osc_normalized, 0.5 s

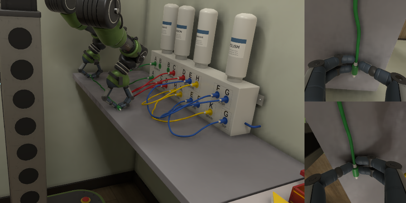R 232 -28 1, 2 -12 -99, 99 -12 3, 7, tips 0 -13 129, 12 9 131, -12 13 131. L 249 416 1, 3 12 -99, -100 5 -3, 9, tips 0 14 128, 12 -9 130, -12 -14 131. Base. Camera -188 -1060 436, 46 82 -34, 89 -46 9

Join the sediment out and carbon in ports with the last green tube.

[0.002, -0.001, -0.001, 0.000, 0.000, 0.000, 0.92, 0.000, 0.000, 0.000, 0.000, -0.024, 0.000, 0.000, 0.000, 0.000, 0.000, 0.000, 0.000, 0.000, 0.000, 0.000, 0.90, 0.000, 0.000, 0.000, 0.000, 0.042, -0.002, 0.000, 0.000, 0.000, 0.000, 0.000, 0.000]
